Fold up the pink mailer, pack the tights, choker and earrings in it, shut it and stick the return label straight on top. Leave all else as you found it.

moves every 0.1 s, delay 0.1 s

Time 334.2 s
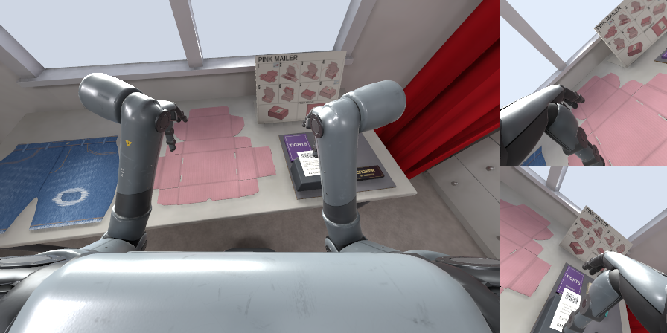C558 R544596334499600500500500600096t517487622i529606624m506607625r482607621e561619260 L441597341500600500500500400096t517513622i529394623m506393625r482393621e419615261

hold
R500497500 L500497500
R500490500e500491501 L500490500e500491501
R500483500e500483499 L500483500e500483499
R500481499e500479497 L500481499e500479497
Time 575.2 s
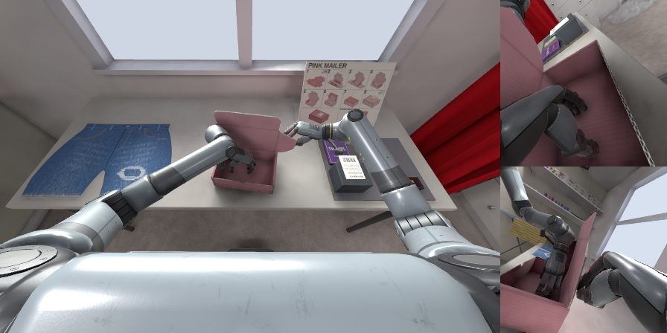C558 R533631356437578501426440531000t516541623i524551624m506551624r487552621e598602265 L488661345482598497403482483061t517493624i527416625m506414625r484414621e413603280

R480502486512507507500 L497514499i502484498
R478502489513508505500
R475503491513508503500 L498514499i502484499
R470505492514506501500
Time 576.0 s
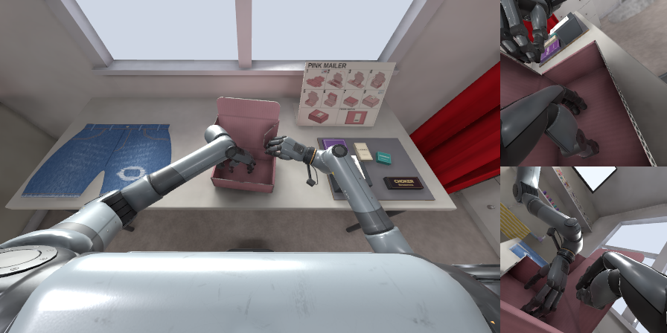C558 R514633349433562539438423516000t516540623i524551624m506550623r487548620e588614245 L488661345482598497403481482064t517493624i527412625m506412625r484414621e413603280

R491503512 L500515498m500497501
R496502508 Li501488498
R499502504 Li501488498m500497501
Ri500498499 L499515498i501488498m500498501
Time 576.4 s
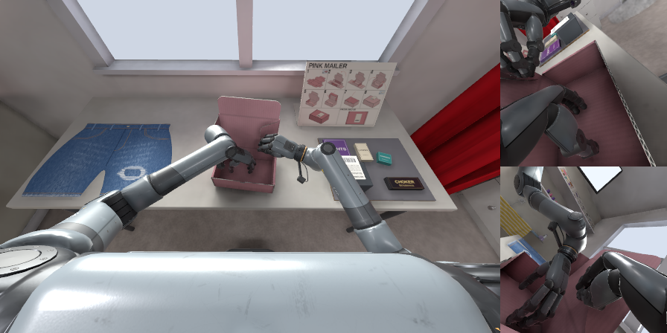C558 R508633353433562541437423514000t516540623i524552625m506551624r487549620e585615249 L488661345482598497403482482065t517493624i527412625m506412625r484414621e413603280

R502501502
Li501488499
Li501488499
R499502503 L498514498m500497501
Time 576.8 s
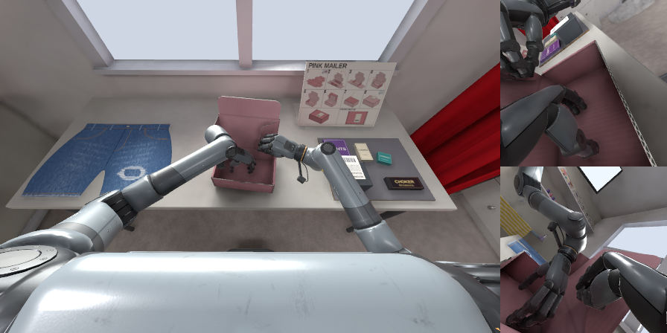C558 R509633352433562541437423514000t516540623i524551624m506551624r487550621e585615249 L488661345482598498403482482063t517493624i527413624m506413624r484414621e413603280

Li501489499m500498501
hold
hold
Lm500498502
Rt501503500 L498515498
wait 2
Li501489500
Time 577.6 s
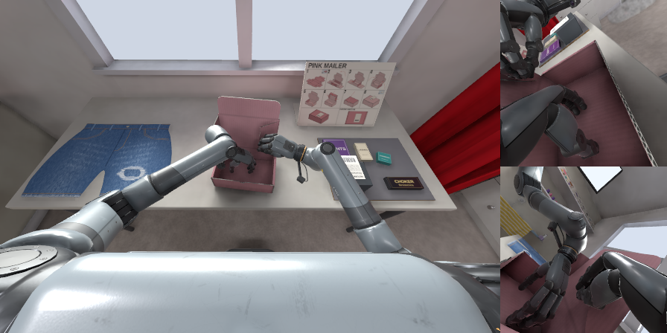C558 R508633353433562541437423514000t516541623i524552624m506551624r487550621e585615249 L488661346482598498403482482063t517493624i527414624m506414624r484414621e413603281

hold
R501503504
R501503505
hold
hold
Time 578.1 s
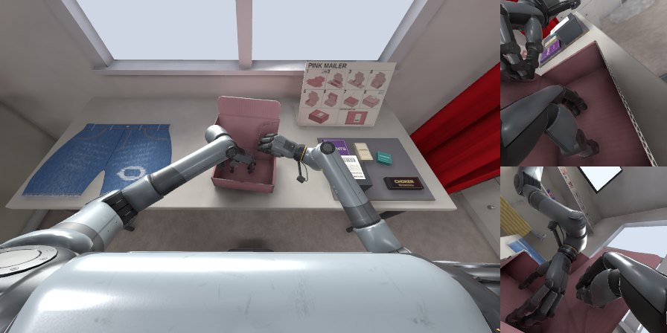C558 R508634353433562541437423514000t516541623i524552624m506551624r487551621e585615249 L488661346482598498403482482062t517493624i527414625m506414625r484414621e413603281

R500502503
hold
R502502500 L497513497m500496501
R505501493 L497506498
R511499485497500498500 L498502498i501489499
